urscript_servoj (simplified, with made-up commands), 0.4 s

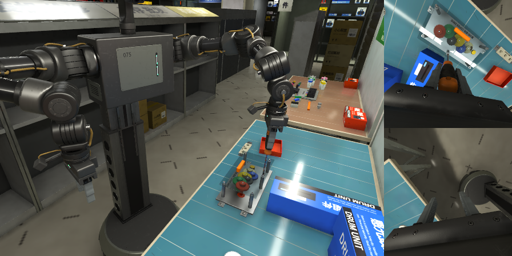R joints 108 61 -120 128 -73 -2 -116, 391 -390 180, 0 0 -100, -100 0 0, 55. L joints 103 11 -120 60 -72 25 -4, 651 195 229, 0 0 -100, -59 81 0, 33. Torso joints 802. Base. Camera 977 -538 661, -63 63 -45, 70 71 2
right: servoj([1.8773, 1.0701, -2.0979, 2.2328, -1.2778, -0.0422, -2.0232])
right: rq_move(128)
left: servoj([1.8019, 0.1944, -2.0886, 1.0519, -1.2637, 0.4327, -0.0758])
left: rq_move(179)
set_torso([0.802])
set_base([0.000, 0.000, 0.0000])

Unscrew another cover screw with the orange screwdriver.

right: servoj([1.8740, 1.0688, -2.0986, 2.2297, -1.2754, -0.0443, -2.0253])
left: servoj([1.7864, 0.1987, -2.0633, 1.0411, -1.2784, 0.4165, 0.8346])
left: rq_move(252)
set_torso([0.803])
set_base([0.000, 0.000, -0.0004])
